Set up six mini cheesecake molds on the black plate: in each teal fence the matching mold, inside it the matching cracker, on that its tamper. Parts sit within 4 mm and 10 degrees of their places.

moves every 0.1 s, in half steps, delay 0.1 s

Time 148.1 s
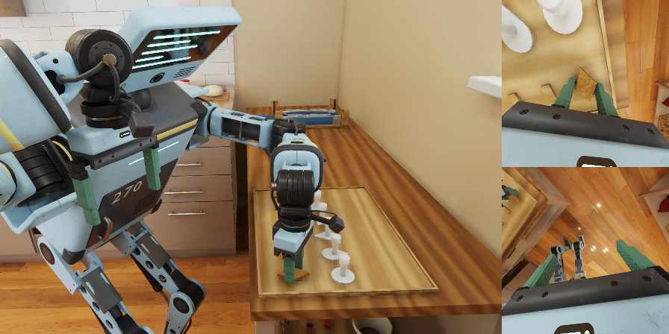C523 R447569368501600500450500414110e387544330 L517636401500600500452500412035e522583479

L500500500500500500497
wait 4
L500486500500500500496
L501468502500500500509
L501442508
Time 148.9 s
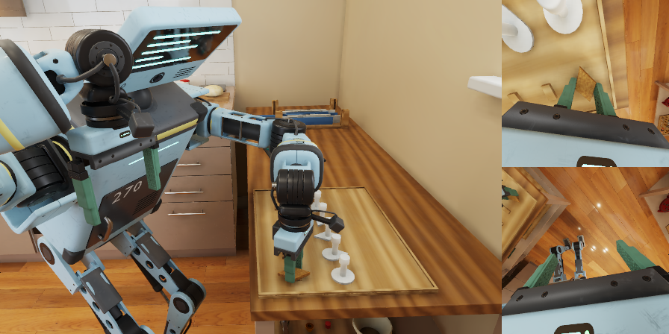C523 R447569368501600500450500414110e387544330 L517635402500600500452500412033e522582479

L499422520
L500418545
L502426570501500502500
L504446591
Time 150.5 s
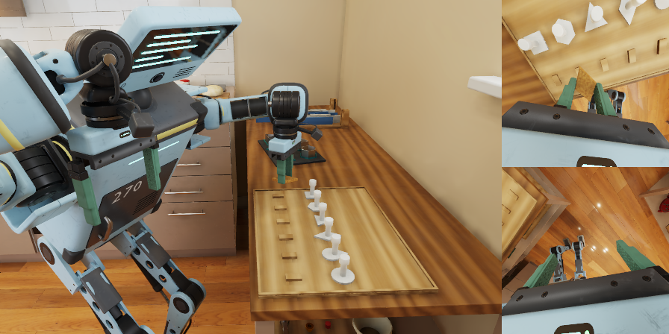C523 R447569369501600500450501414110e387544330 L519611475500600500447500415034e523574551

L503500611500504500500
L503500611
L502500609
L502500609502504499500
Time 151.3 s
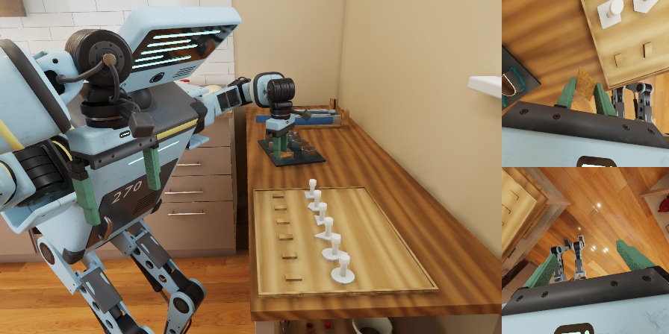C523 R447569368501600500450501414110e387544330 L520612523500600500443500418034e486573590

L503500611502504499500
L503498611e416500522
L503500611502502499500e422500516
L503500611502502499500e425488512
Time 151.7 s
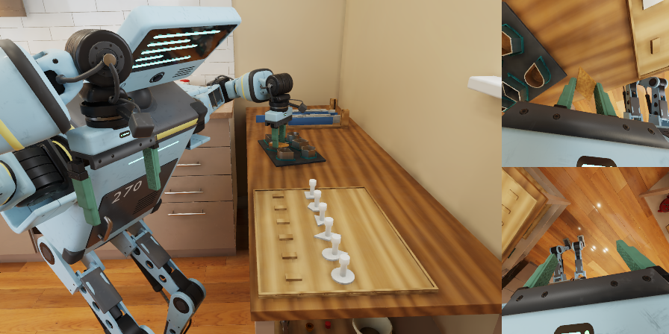C523 R447569368501600500450501414110e387544330 L521611546500600499441499419034e465572598

L503500611502504499500e440484506
L503500611
L502502609
L502504609503502501500e472502500
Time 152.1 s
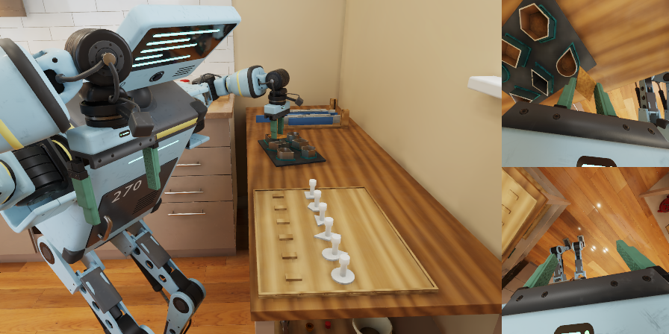C523 R447569368501600500450500414110e386544330 L522612573500600499440500420034e449570600

L502508609
L503514600
L502518587
L503518561e498508501
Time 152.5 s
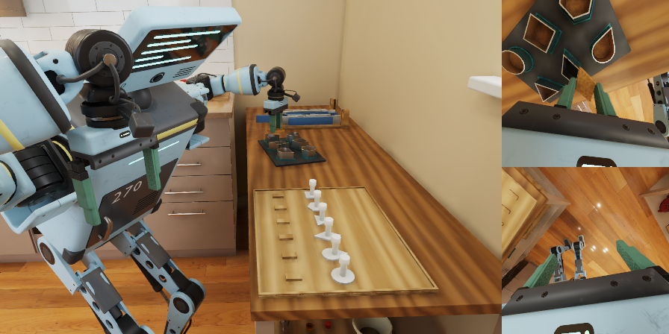C523 R447569369501600500450500414110e387544330 L522614596500600500439500421034e446570599

L501514534e498510501
L501510514e500502500
L500508504
L500506500
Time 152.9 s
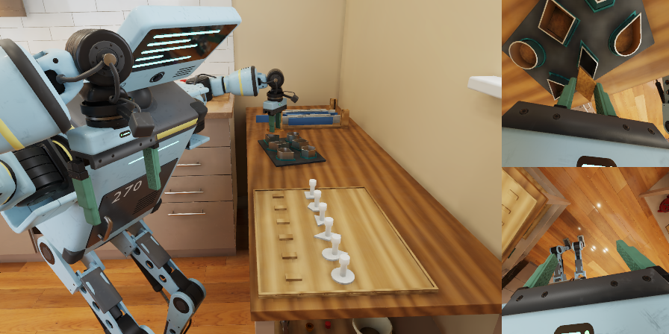C523 R447569369501600500450500414110e387544330 L522617602500600500439500421034e445571600

hold
L502502499
hold
hold
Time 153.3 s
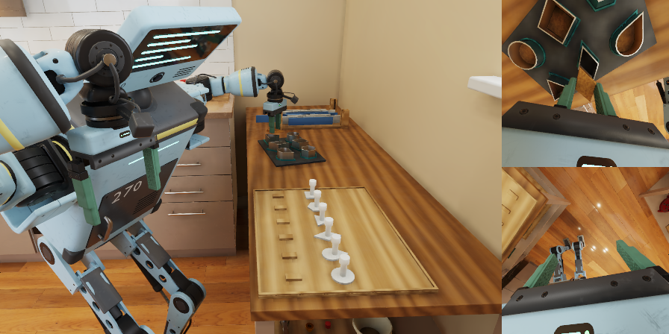C523 R447569368501600500450500414110e387544330 L522617603500600500439500421034e445571600

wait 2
L506508493
L512518487
L518530485
L518540485500498500500
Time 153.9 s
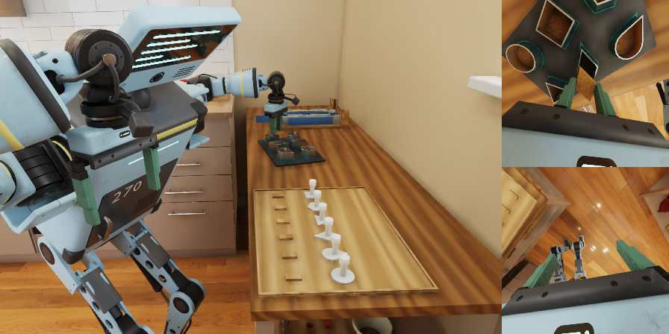C523 R447569368501600500450500414110e387544330 L524620601500600500439500421034e448571600

L512540491
L505532496e504510500
L500520500
L500514500
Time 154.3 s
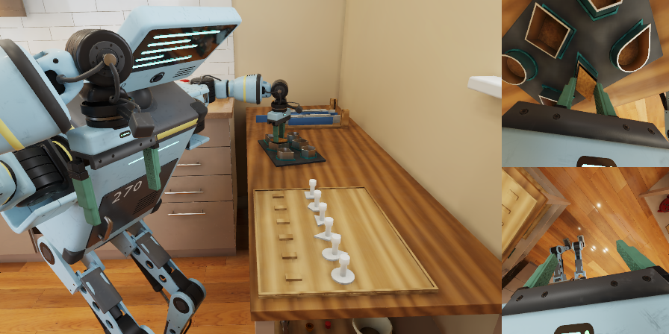C523 R447569368501600500450500414110e387544330 L526627599500600500440500420034e449572600

L500508500
hold
hold
L500500500
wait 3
L500502500500500500510
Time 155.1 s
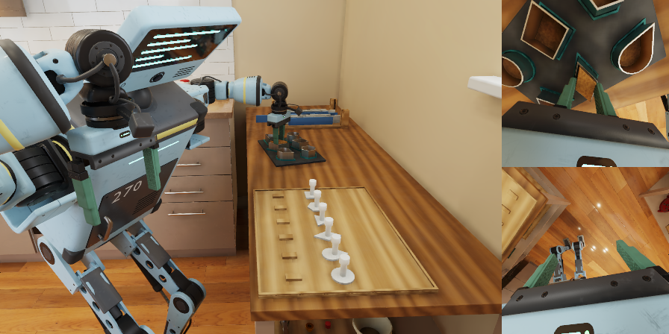C523 R447569368501600500450500414110e387544330 L526629599500600500440500420034e449572600

L500502500500500500509
hold
hold
hold
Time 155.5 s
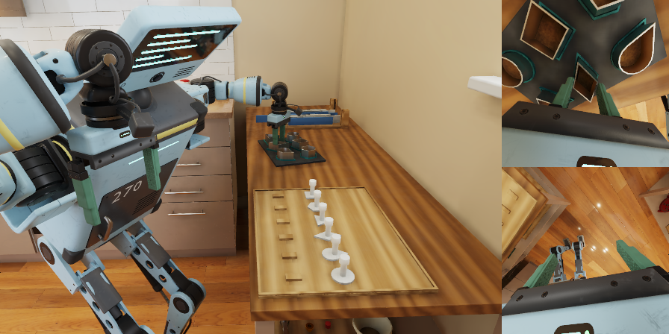C523 R447569368501600500450500414110e387544330 L526629599500600500440500420043e449572600

hold
L500488500
L500474496
L503454481
L507438463e513494499
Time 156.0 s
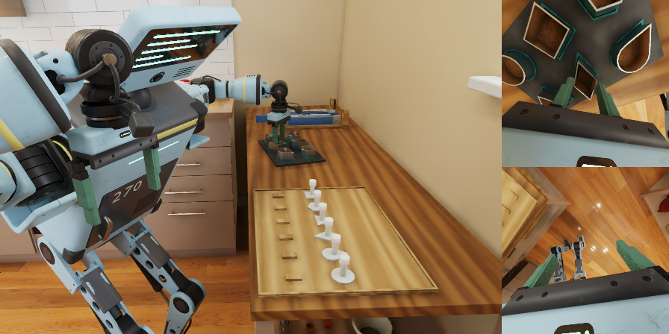C523 R447569369501600500450500414110e387544330 L526626599500600500440500420043e449572600

L514442437500502500500e519498499
L516456416498504501497e532498498
L518472403498506501500e542500497
L521484399500508500497
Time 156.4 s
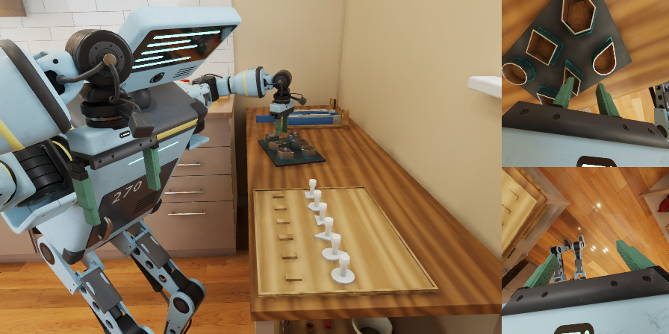C523 R447569368501600500450500414110e387544330 L529615586500600500439500421040e453571599

L520494398500508500500
L517500396498508501500
L517500396498508501500
L520500398500510500500
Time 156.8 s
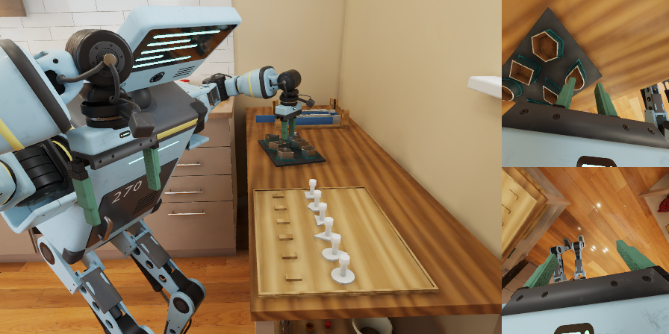C523 R447569368501600500450500414110e387544330 L533612564500600500434500425037e464570598

L520500398500510500500
L520502398497508499503
L519502396497508499500
L518500398500508500497
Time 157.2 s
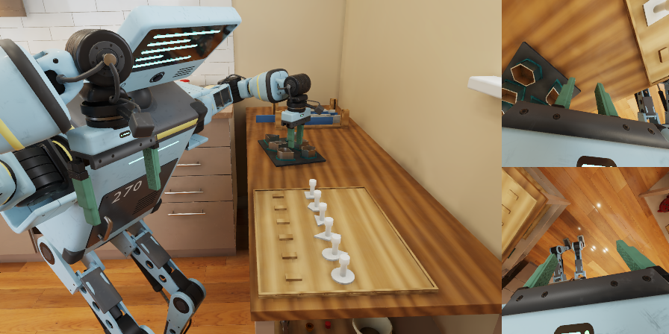C523 R447569368501600500450500414110e387544330 L537613542500600500429500429040e480571593

L517500396500508500500
L519502396500508500500
L518506398498508501500
L519508400e573508435
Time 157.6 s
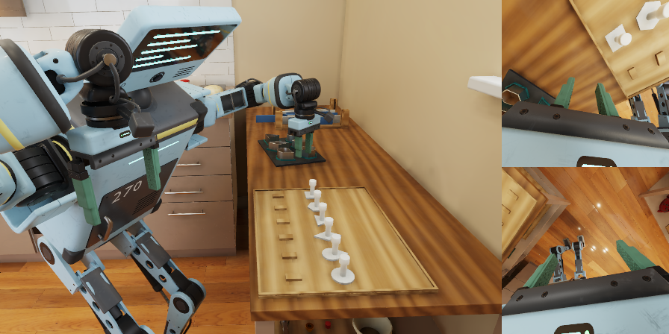C523 R447569368501600500450500414110e387544330 L540613519500600501425500434040e498574582

L518514409499502498500e560504440
L514516421
L508516443
L505512470
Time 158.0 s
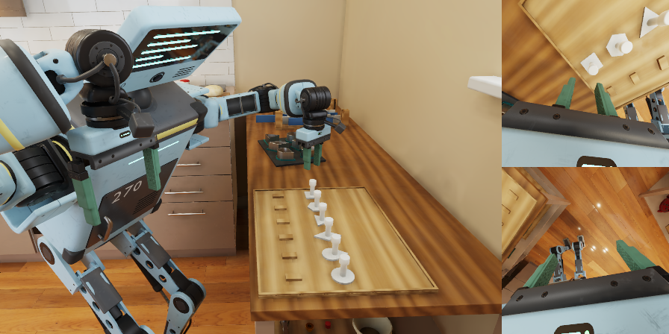C523 R447569368501600500450500414110e387544330 L544615500500600500423500436037e512576569

L503508486500502500503
hold
L500500500500500500497
hold
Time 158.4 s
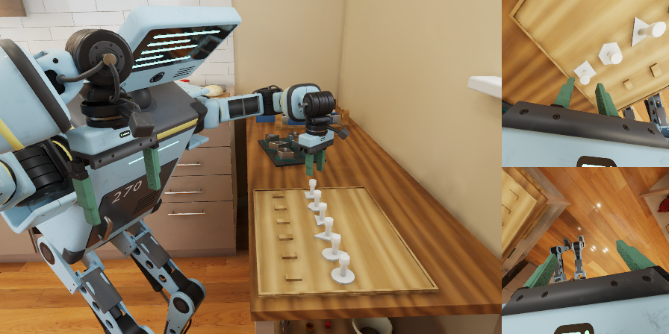C523 R447569368501600500450500414110e387544330 L545617495500600500423500436040e515577565

hold
L500500500500500500496
hold
hold
L500500500500500500503
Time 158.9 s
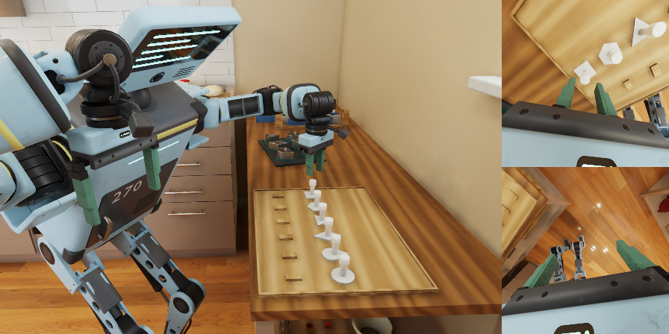C523 R447569368501600500450500414110e387544330 L545617495500600500423500436036e515577565

hold
hold
L497510503500500500494
L496524506
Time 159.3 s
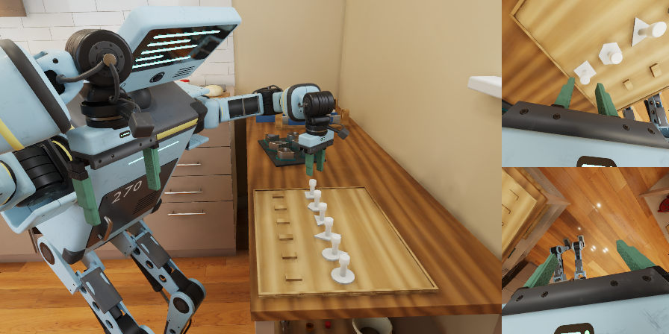C523 R447569368501600500450500414110e387544330 L545617495500600500423500436039e515577565

L496540506
L497550503
L498544501
L500530500
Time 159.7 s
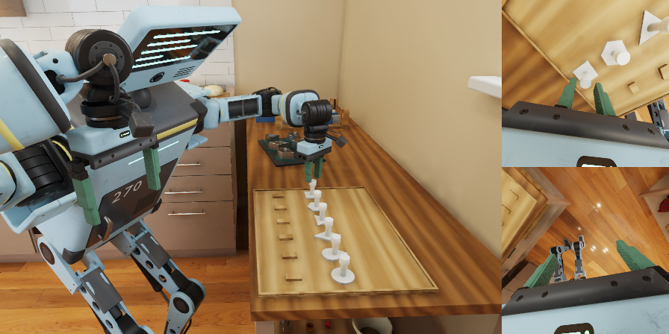C523 R447569368501600500450500414110e387544330 L544625496500600500423500436033e513579567

L500514500
hold
hold
L500500500500500500480
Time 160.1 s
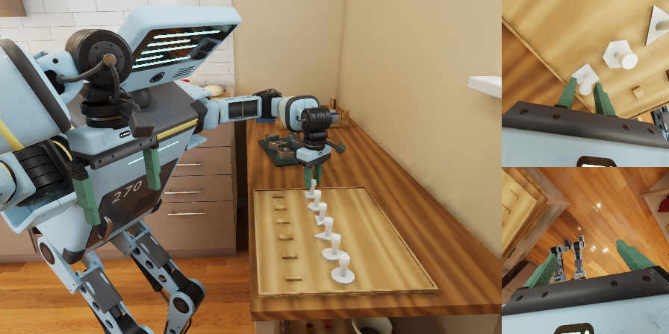C523 R447569368501600500450500414110e387544330 L544629496500600500423500436033e513580567

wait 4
L500500500500500500491
hold
hold
L500488500
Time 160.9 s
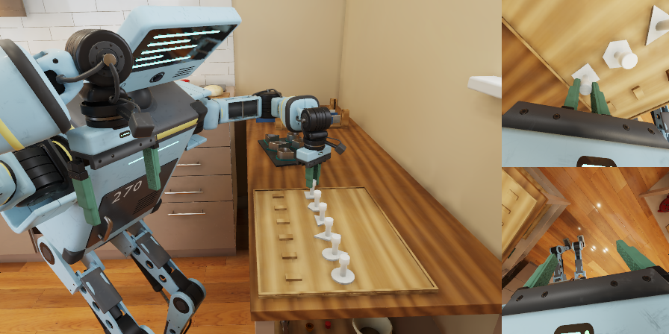C523 R447569368501600500450500414110e387544330 L544629496500600500423500436020e513580567

L500470500
L501446504
L500424511
L502416532500498500500
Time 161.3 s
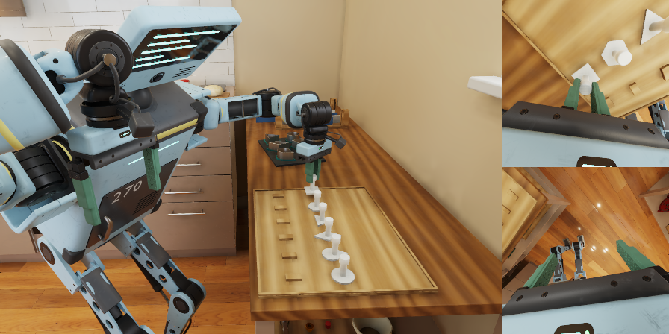C523 R447569368501600500450500414110e387544330 L544623497500600500423500436020e513578567

L502420553500496500500
L502436577500492500500
L500456592501490502500
L501476601501486502500
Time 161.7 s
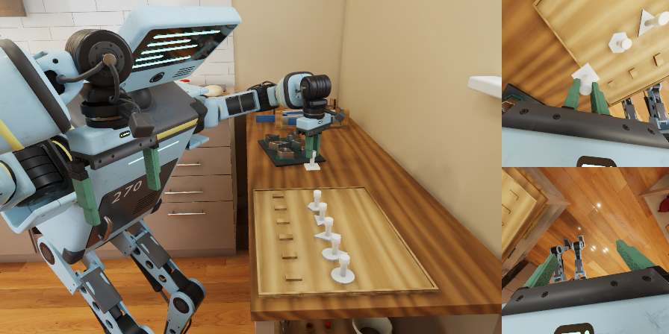C523 R447569368501600500450500414110e387544330 L544606507501600500425500434020e509574573

L502488603500482500500
L501496605500480500500
L501498605500480500500
L501500605502480499500
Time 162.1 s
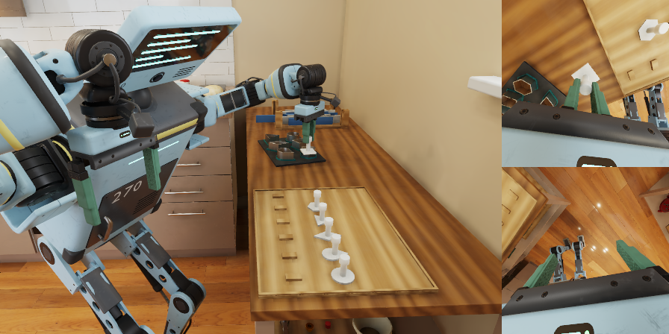C523 R447569368501600500450501414110e387544330 L544602532500600499435499424020e492572587

L502500604502480499500e443502535
L501500605500480500500
L501500607500480500500
L501500607503480501500
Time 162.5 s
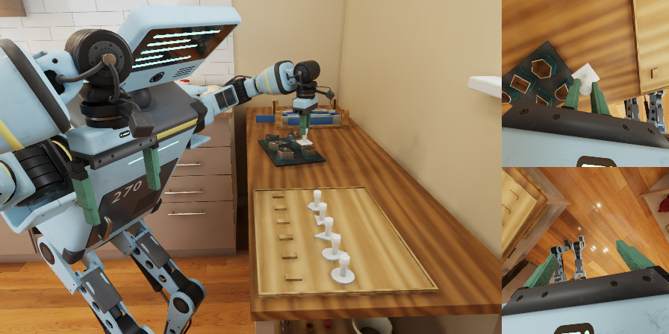C523 R447569368501600500450501414110e387544330 L545602552500600499446499416020e483572592

L502500604503480501500
L501502605502482499500e464482512
L501502605502482499500e463468510
L501504605502486499500e474468506
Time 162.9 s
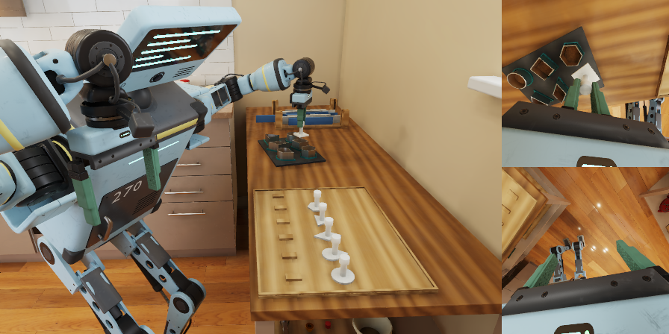C523 R447569368501600500450500414110e387544330 L545603575500600500459499409020e474570595

L502508603502490499500
L501516594
L500520582500498500500
L500518556
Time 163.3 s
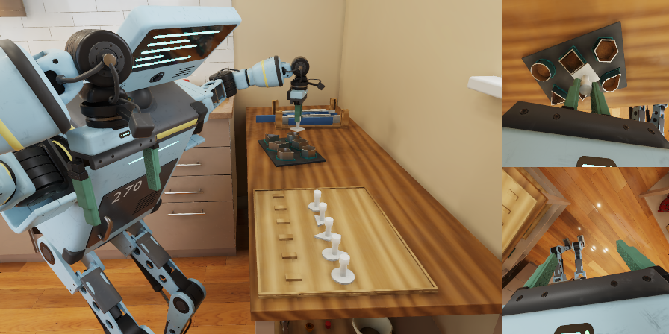C523 R447569368501600500450500414110e387544330 L545605597500600500466500406020e470566596

L500514532
L501510513502500499500
L501508504
L500506500
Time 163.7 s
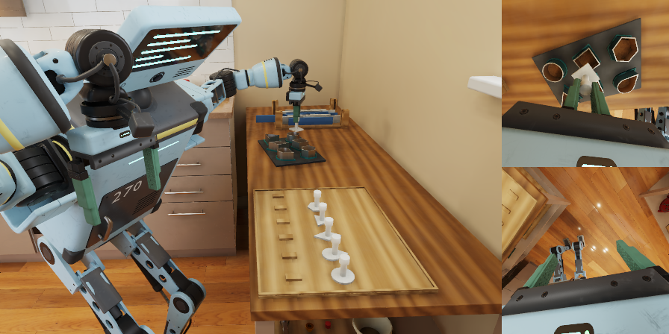C523 R447569368501600500450500414110e387544330 L546608605500600500467500406020e470566596

L500504500
L500502500
hold
hold
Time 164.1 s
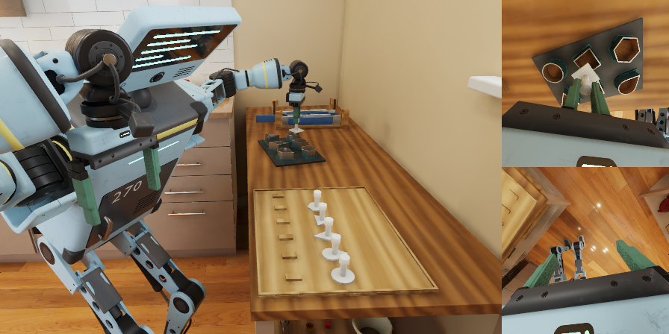C523 R447569368501600500450500414110e387544330 L546609605500600500467500406020e470566596

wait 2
L509508496
L517518493
L520532492
L519542495
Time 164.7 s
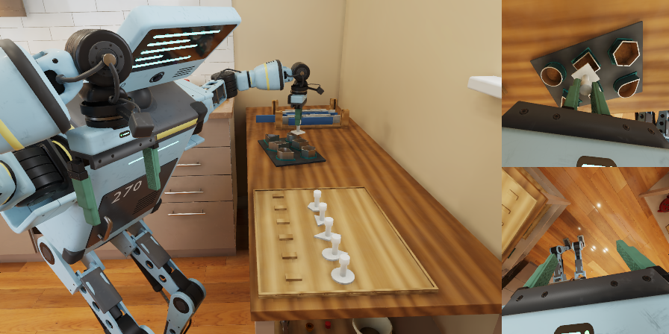C523 R447569368501600500450500414110e387544330 L548613604500600500467500406020e472566595

L512540497
L506532498
L500522500
L498514501
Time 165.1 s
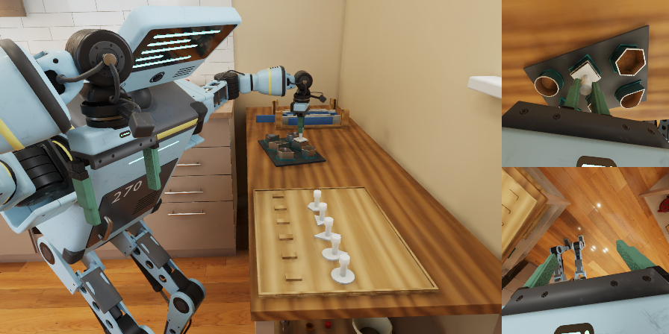C523 R447569368501600500450500414110e387544330 L550620604500600500467500406020e473567595

L500506500
hold
hold
L500512500e498508501
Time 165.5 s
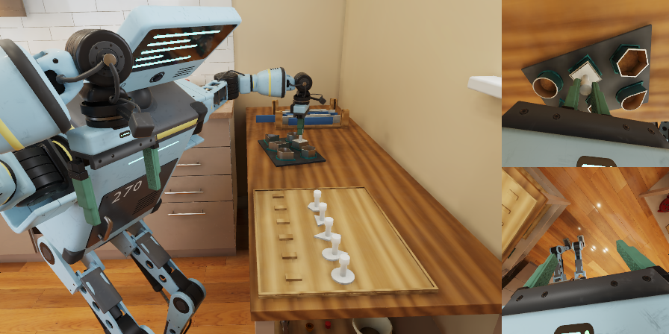C523 R447569368501600500450500414110e387544330 L550621604500600500467500406020e473567595

L500524500
L500526500
L500520500
L500510500
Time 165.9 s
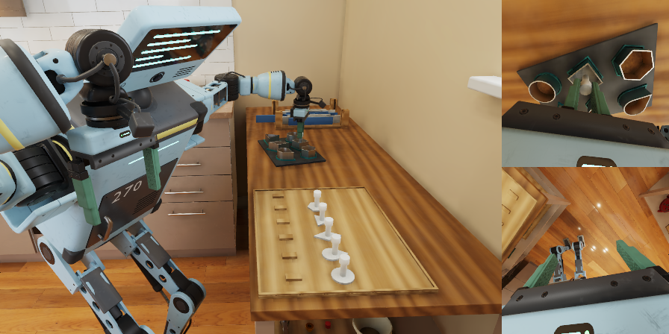C523 R447569368501600500450500414110e387544330 L550625604500600500467500406020e473568595

L500504500
hold
hold
L500500500
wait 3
L500502500500500500510
hold
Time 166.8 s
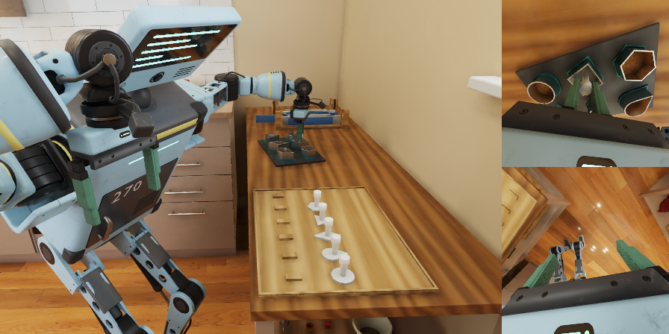C523 R447569368501600500450500414110e387544330 L550626604500600500467500406020e473568595

hold
hold
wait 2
L500486500
L500470496
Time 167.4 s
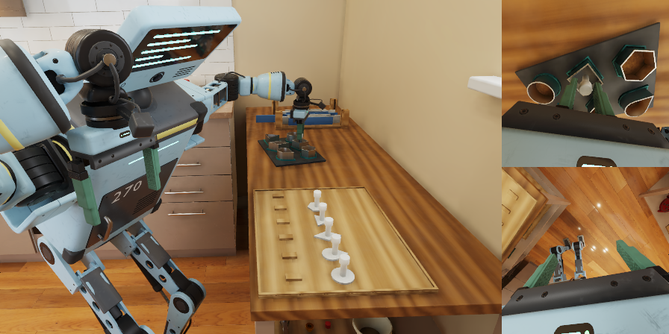C523 R447569368501600500450500414110e387544330 L550626604500600500467500406030e473568595

L499454475
L497444449
L497452422500502500500
L496470403500506500509e500504500
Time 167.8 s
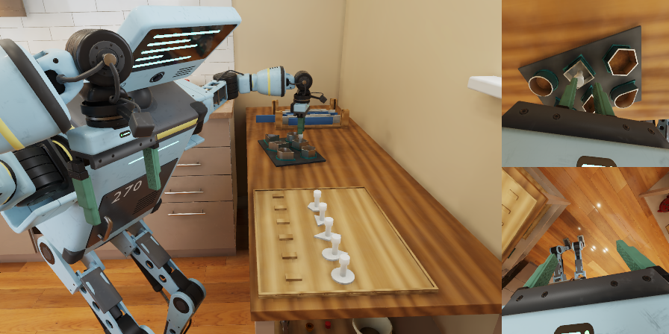C523 R447569369501600500450500414110e387544330 L550617598500600500467500406030e472567595

L496486392500512500500
L497494389498514501500
L495500388498516501500
L495500390498518501500
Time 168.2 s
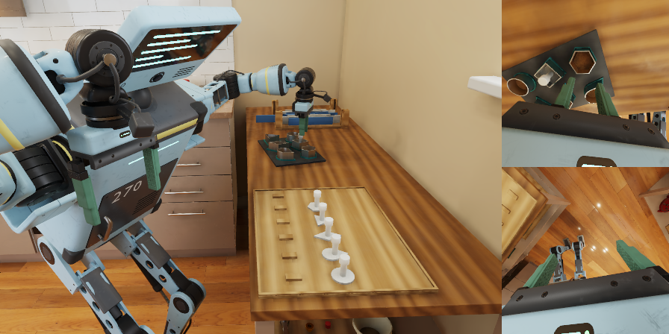C523 R447569368501600500450500414110e387544330 L549612573500600500459500409039e475567594

L495500388498518501500
L495500388498518501500
L495500388500518500500
L495500390500518500500
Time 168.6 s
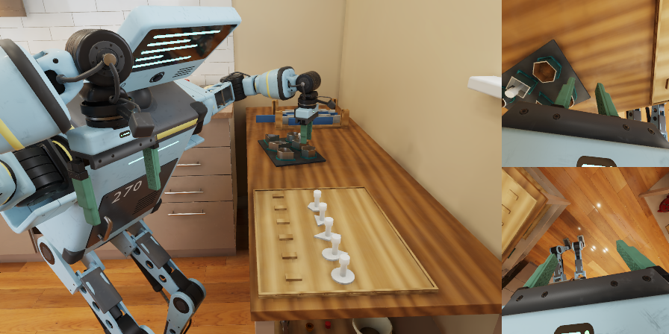C523 R447569368501600500450500414110e387544330 L547612552500600500448500415039e482569592

L495500390498518501500
L495502390498518501500
L495502388500518500500
L495500388500518500500e572520444
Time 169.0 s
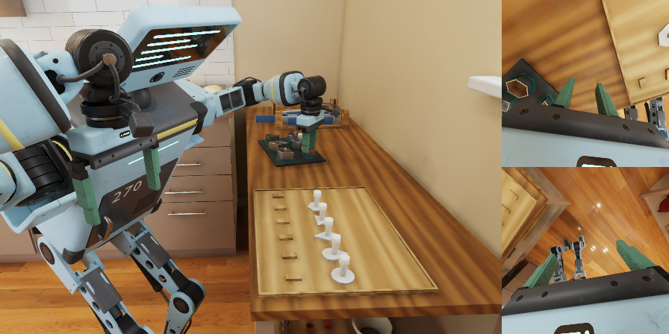C523 R447569368501600500450500414110e387544330 L546613528500600500437500422039e495573584

L495500390498518501500
L495500390498518501500
L495506390500514500500
L496508392500510500500
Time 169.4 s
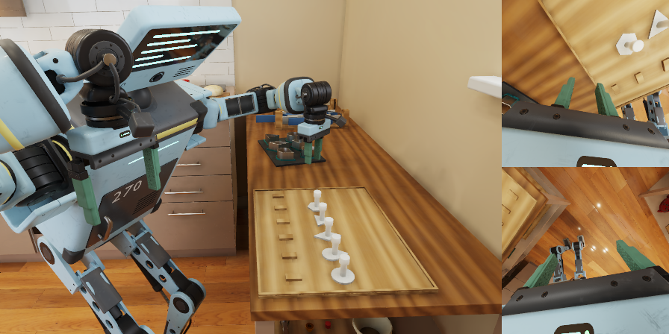C523 R447569368501600500450500414110e387544330 L545613504500600500427500432039e510578571

L495514399
L495518412500502500500
L495518438
L497512465
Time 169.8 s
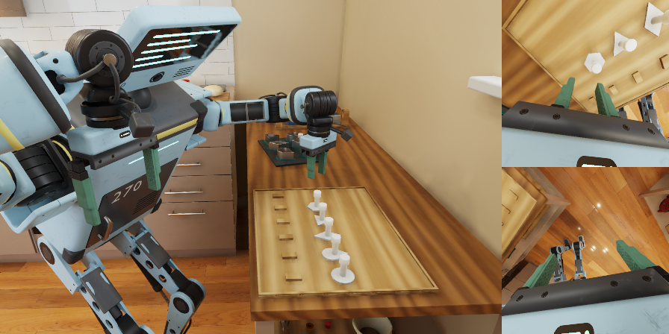C523 R447569368501600500450500414110e387544330 L544615483500600501424500435039e522582553

L499506486e505496490
L500502496
hold
hold
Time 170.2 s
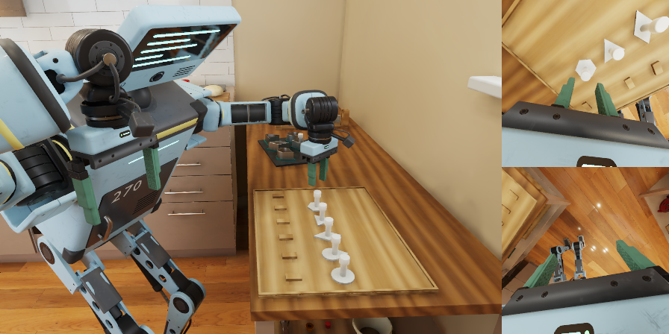C523 R447569369501600500450500414110e387544330 L543617478500600501424500435039e523582550

hold
L502512499500500500494
L503524497
L503542497
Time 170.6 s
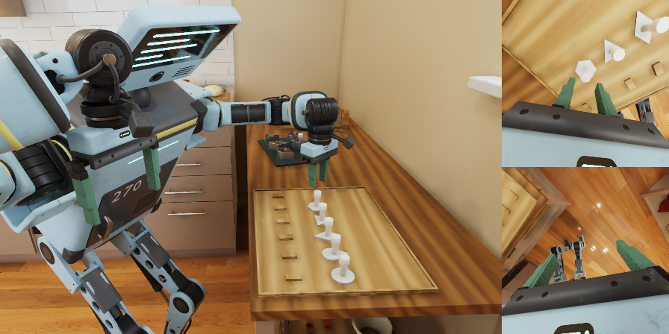C523 R447569368501600500450500414110e387544330 L544619478500600500424500435033e523583550

L502550499
L500542500
L500528500
L500514500
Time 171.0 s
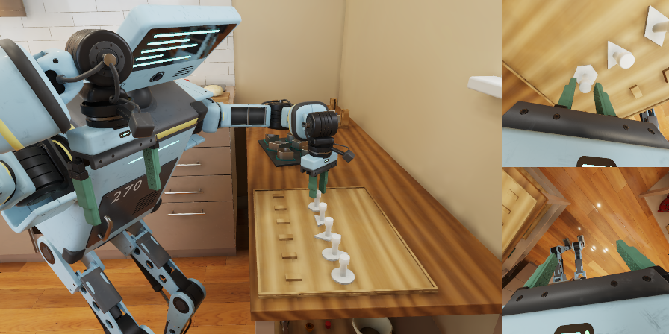C523 R447569368501600500450500414110e387544330 L544628477500600500424500435033e523586550

hold
hold
L500500500499500498480
hold
hold
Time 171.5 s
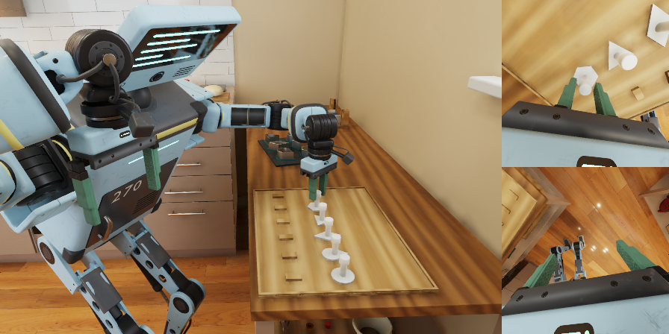C523 R447569368501600500450500414110e387544330 L544629477500600500424500435027e522587550

hold
hold
L500500500500500500491
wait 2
L500486500
L500468500
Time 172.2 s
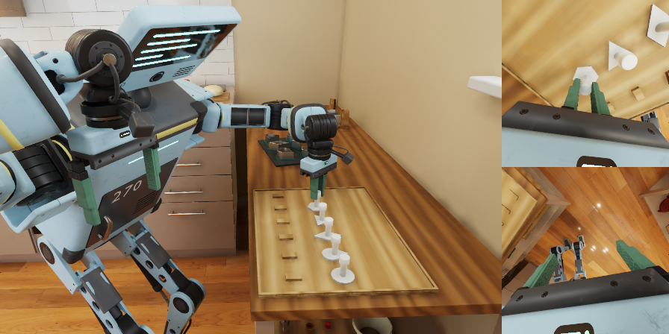C523 R447569368501600500450500414110e387544330 L544629477500600500424500435020e522587550

L500440504
L501420514501500502500
L503412540e493448526
L503420563500498500500e480448549
